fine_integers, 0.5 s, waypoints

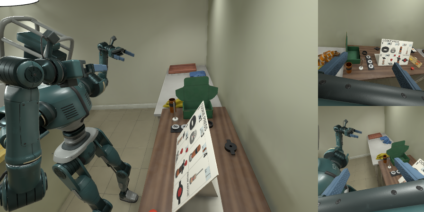R 359 -97 575, -6 95 -29, 100 8 6, 110. L 221 437 497, 92 -14 -35, -14 -99 1, 110. Base. Camera 752 -510 698, -30 81 -50, 95 28 -13
35911,-9663,57531,-13338,-15098,-10558,11000,22130,43686,49679,25064,-1701,17282,11000,0,0,0

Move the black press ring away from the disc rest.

35902,-9681,57543,-13338,-15097,-10556,11000,22120,43667,49698,25059,-1703,17289,11000,2035,8488,-450
